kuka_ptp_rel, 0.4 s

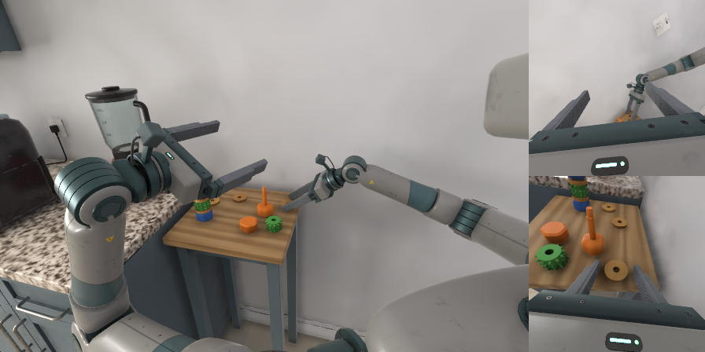R joints 67 24 -60 90 -111 55 -2, 760 46 878, 42 69 -59, 85 -52 0, 74. L joints 53 39 17 141 -90 87 -2, 474 226 1210, 65 -76 -7, -71 -57 -42, 128. Torso joints 565. Base. Camera -34 251 1388, 89 -14 -44, -18 -98 -5

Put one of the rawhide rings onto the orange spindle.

R: PTP_REL {A1 0.05, A2 -0.08, A3 -0.03, A4 -0.17, A5 0.08, A6 0.06, A7 -0.07}
R: GRIP(21.3)
